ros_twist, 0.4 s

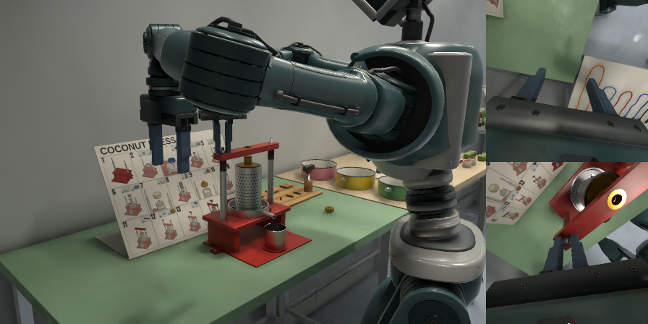R 444 8 269, 0 0 -100, -77 -64 0, 14. L 400 300 302, 0 0 -100, -94 35 0, 70. Base. Camera -38 929 485, 41 -88 -24, -91 -42 0

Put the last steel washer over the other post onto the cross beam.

right_twist: {linear: {x: 0.000, y: 0.000, z: 0.002}, angular: {x: 0.00, y: 0.00, z: 0.00}}
right_gripper: {position: 0.025}
left_twist: {linear: {x: 0.000, y: 0.000, z: 0.000}, angular: {x: 0.00, y: 0.00, z: 0.00}}
left_gripper: {position: 0.070}
cmd_vel: {linear: {x: 0.000, y: 0.000}, angular: {z: 0.000}}
